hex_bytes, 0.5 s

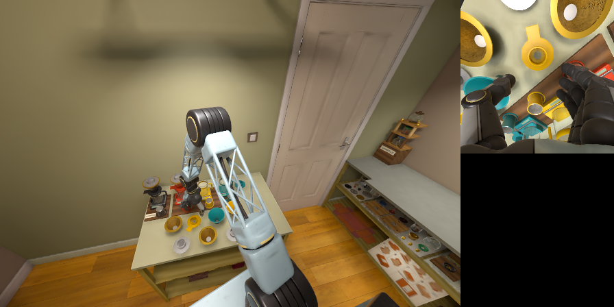R -230 887 621, 0 100 1, -82 -1 58, 88, tips 0 -56 176, 30 54 178, 0 55 179, -30 54 178. Base. Camera 1000, 0 58 82, 100 0 0

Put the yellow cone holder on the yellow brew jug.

98E8009ED814810ACF6C9800800800800800800800800800800800800800800800
